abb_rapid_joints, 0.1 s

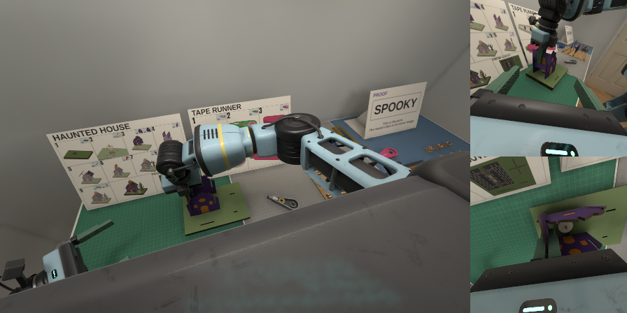R joints 84 3 -97 83 -107 81 -97, 413 56 88, 5 0 -100, -1 -100 0, 2. L joints -22 27 18 124 110 -63 101, 286 238 160, 45 -88 -14, -89 -46 -1, 109. Torso joints 511. Base. Camera 96 -21 624, 62 -18 -76, -28 -96 0
T_ROB_R: MoveAbsJ [83.8,2.8,-96.8,82.5,-107.2,80.5,-97.4], vmax, fine, tool0;
T_ROB_R: g_MoveTo 2.3;
T_ROB_L: MoveAbsJ [-21.9,26.8,18.2,123.6,109.8,-63.3,100.9], vmax, fine, tool0;
T_ROB_L: g_MoveTo 109.4;
Set_torso [510.5];
Set_base [0.0,0.0,0.0];

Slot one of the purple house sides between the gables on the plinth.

T_ROB_R: MoveAbsJ [83.9,2.9,-97.7,84.2,-109.5,80.0,-95.3], vmax, fine, tool0;
T_ROB_R: g_MoveTo 0.2;
